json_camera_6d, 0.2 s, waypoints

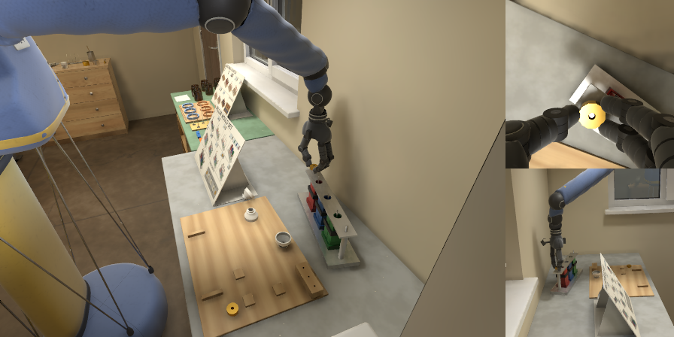R 228 -16 1047, 5 84 55, 63 40 -66, 22, tips 0 -23 177, 15 22 178, -15 22 178. Base. Camera 1471, -4 -84 -54
{"arm": {"position": [0.228, -0.016, 1.047], "rotation": [0.771, -0.378, 0.512, 0.635, 0.399, -0.662], "gripper": 0.022, "thumb": [0.000, -0.023, 0.177], "index": [0.015, 0.022, 0.178], "middle": [-0.015, 0.022, 0.178]}, "base": [0.000, 0.000, 0.000]}

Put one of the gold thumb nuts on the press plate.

{"arm": {"position": [0.228, -0.011, 1.050], "rotation": [0.771, -0.379, 0.512, 0.635, 0.398, -0.662], "gripper": 0.007, "thumb": [0.000, -0.016, 0.174], "index": [0.015, 0.018, 0.177], "middle": [-0.015, 0.017, 0.177]}, "base": [0.000, 0.000, 0.000]}
